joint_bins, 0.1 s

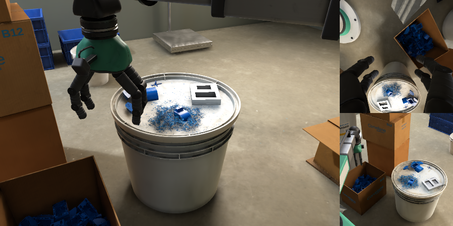R joints -39 101 87 0 -90 -16, 570 420 679, -1 0 -100, 57 82 0, 93, tips 18 -57 147, 18 52 147, -18 52 147, -18 -52 147. Torso joints 595. Camera 86 497 966, 78 -33 -53, -39 -92 -1

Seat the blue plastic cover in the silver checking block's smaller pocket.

136 130 131 127 127 150 153 128 131 128 128 126 128 128 126 128 128 130 128 128
